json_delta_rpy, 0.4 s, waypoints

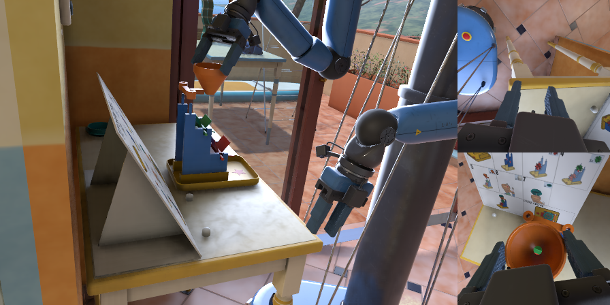R 442 -181 305, 52 28 -81, 47 -88 0, 87. L 305 179 52, 29 -4 -96, 96 -3 29, 38. Base. Camera 757 700 471, -37 -84 -39, -93 36 9

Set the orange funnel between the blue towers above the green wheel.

{"right": {"position": {"x": -1.0, "y": 0.7, "z": -6.9}, "grip": 0.82}, "base": {"forward": 0.1, "left": 0.1, "turn_left": 0.0}}
